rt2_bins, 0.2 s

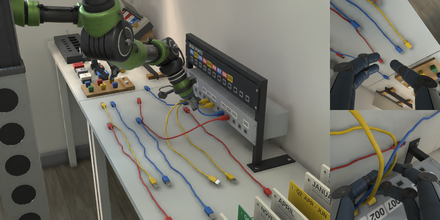R 471 84 878, 48 42 -77, -4 88 47, 1, tips 0 -19 145, 12 18 147, -12 -20 120. L 234 270 952, 28 4 -96, -61 78 -14, 18, tips 0 18 146, 12 -17 146, -12 -17 147. Base. Camera -114 -1194 1527, 32 84 -43, 93 -37 -3

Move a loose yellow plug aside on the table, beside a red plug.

0 126 126 134 128 128 128 148 128 124 128 128 130 128 128 126 128 128 128 128 128 128 128 219 128 128 128 128 128 128 128 128 128 128 128 128
